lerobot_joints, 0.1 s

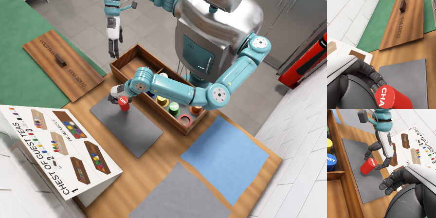R joints 121 67 -78 120 96 -75 22, 488 -231 202, 0 0 -100, 82 57 0, 79, tips 15 -1 124, 22 94 125, 4 94 125. L joints 99 5 -70 68 70 -69 10, 631 -67 100, 0 0 -100, -64 77 0, 40, tips 15 -19 124, 21 -74 125, 4 -74 125. Torso joints 173. Base. Camera 818 319 844, -34 -27 -90, -67 74 3
{"right_j1.pos": 120.8, "right_j2.pos": 67.0, "right_j3.pos": -77.7, "right_j4.pos": 120.2, "right_j5.pos": 96.2, "right_j6.pos": -75.0, "right_j7.pos": 21.9, "right_grip.pos": 83, "right_thumb_x.pos": 15.2, "right_thumb_y.pos": -0.5, "right_thumb_z.pos": 124.4, "right_index_x.pos": 21.6, "right_index_y.pos": 94.0, "right_index_z.pos": 125.5, "right_middle_x.pos": 4.2, "right_middle_y.pos": 93.9, "right_middle_z.pos": 125.3, "left_j1.pos": 98.9, "left_j2.pos": 5.3, "left_j3.pos": -70.0, "left_j4.pos": 67.7, "left_j5.pos": 70.5, "left_j6.pos": -69.0, "left_j7.pos": 9.9, "left_grip.pos": 41, "left_thumb_x.pos": 15.2, "left_thumb_y.pos": -19.2, "left_thumb_z.pos": 124.3, "left_index_x.pos": 20.8, "left_index_y.pos": -73.8, "left_index_z.pos": 125.0, "left_middle_x.pos": 3.8, "left_middle_y.pos": -74.1, "left_middle_z.pos": 125.0, "t1.pos": 172.5, "forward.pos": 0.0, "left.pos": 0.0, "turn_left.pos": 0.0}

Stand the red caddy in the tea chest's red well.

{"right_j1.pos": 120.9, "right_j2.pos": 67.0, "right_j3.pos": -77.6, "right_j4.pos": 120.2, "right_j5.pos": 96.2, "right_j6.pos": -75.1, "right_j7.pos": 21.9, "right_grip.pos": 83, "right_thumb_x.pos": 15.3, "right_thumb_y.pos": 0.2, "right_thumb_z.pos": 124.4, "right_index_x.pos": 21.5, "right_index_y.pos": 93.6, "right_index_z.pos": 125.4, "right_middle_x.pos": 4.2, "right_middle_y.pos": 93.7, "right_middle_z.pos": 125.3, "left_j1.pos": 102.1, "left_j2.pos": 6.7, "left_j3.pos": -69.7, "left_j4.pos": 69.3, "left_j5.pos": 73.2, "left_j6.pos": -71.1, "left_j7.pos": 10.6, "left_grip.pos": 26, "left_thumb_x.pos": 16.4, "left_thumb_y.pos": -33.5, "left_thumb_z.pos": 121.0, "left_index_x.pos": 20.3, "left_index_y.pos": -64.2, "left_index_z.pos": 123.2, "left_middle_x.pos": 4.1, "left_middle_y.pos": -68.9, "left_middle_z.pos": 123.8, "t1.pos": 172.1, "forward.pos": 0.1, "left.pos": -0.1, "turn_left.pos": 0.0}
